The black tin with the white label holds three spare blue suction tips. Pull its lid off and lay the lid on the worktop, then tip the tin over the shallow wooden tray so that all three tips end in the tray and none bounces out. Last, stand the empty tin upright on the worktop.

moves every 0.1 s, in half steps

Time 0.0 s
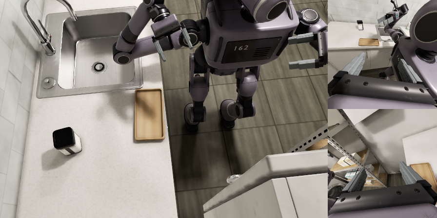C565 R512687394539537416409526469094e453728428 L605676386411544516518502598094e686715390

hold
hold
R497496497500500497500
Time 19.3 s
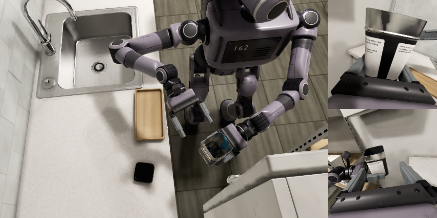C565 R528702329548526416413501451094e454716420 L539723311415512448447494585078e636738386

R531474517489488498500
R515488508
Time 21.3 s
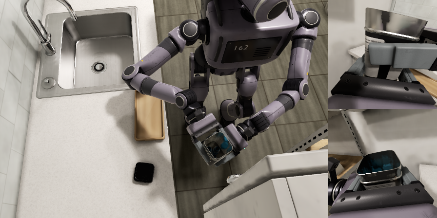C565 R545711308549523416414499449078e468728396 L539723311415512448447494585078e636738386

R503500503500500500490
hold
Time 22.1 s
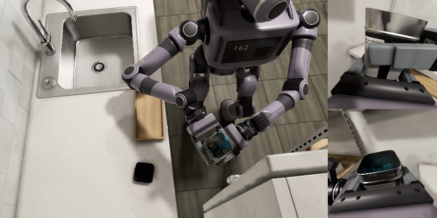C565 R545711308549523416414499449078e468728396 L539723311415512448447494585078e636738386

hold
hold
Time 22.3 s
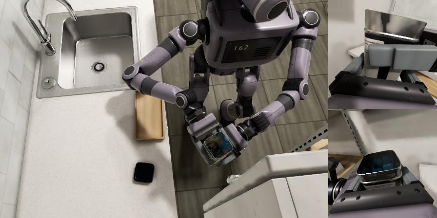C565 R545711309549523416414499449078e468728396 L539723311415511448447494585089e636738386

hold
hold
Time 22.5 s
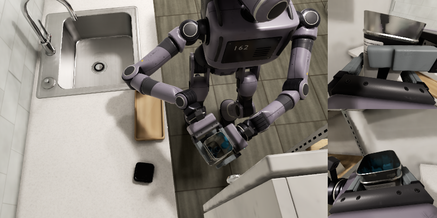C565 R545711309550523416414500449078e468728396 L539723311415511448448494585094e636738386

L503502500
hold
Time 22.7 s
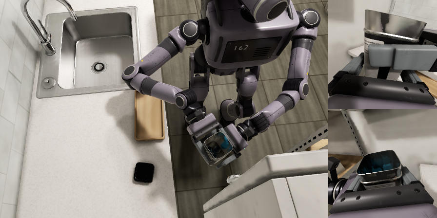C565 R545711309550523416414500449078e468728396 L539723311415511448448494585094e636738386

L501500501
L503500503
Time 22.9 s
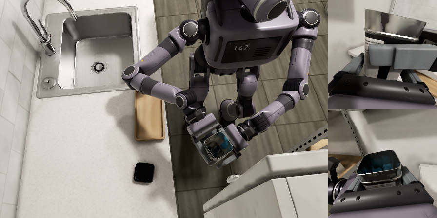C565 R545711309550523416414499449078e468728396 L540723311415511448448494585094e637738386

L510500507
L520500513
